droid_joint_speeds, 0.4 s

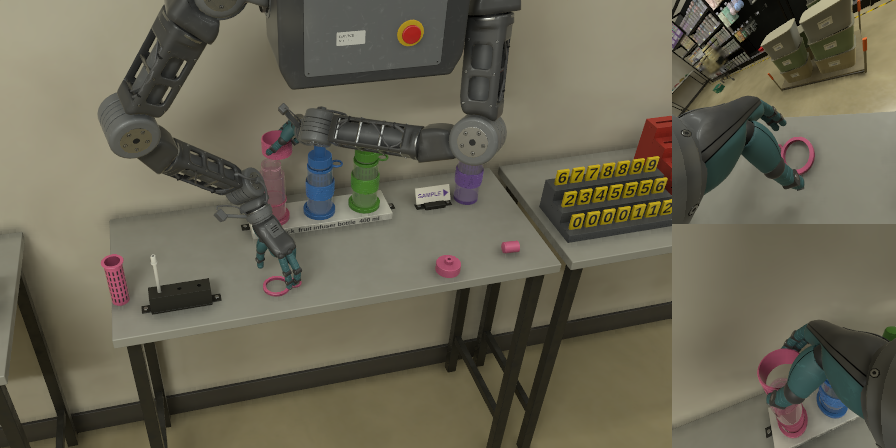R joints -20 2 -53 98 -63 -49 121, 315 114 258, 38 58 -72, 85 -53 1, 68, tips 15 6 124, 23 88 125, 6 89 125, -10 42 56. L joints 2 40 -73 86 -115 52 70, 76 166 47, 0 0 -100, 80 60 0, 86, tips 15 4 125, 24 -98 126, 7 -97 126, -10 -40 66. Torso joints 738. Base. Camera -1210 346 1213, 76 -19 -62, -23 -97 1

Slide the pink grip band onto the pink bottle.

[0.18, -0.07, -0.12, -0.32, -0.11, -0.11, 0.35, 0.45, 0.000, 0.000, 0.000, 0.000, 0.000, 0.000, 0.000, 0.000, 0.000, 0.000, 0.000, 0.000, 0.00, 0.00, 0.00, 0.00, 0.00, 0.00, 0.00, 0.11, 0.000, 0.000, 0.000, 0.000, 0.000, 0.000, 0.000, 0.000, 0.000, 0.000, 0.000, 0.000, 0.001, 0.000, 0.000, 0.000]
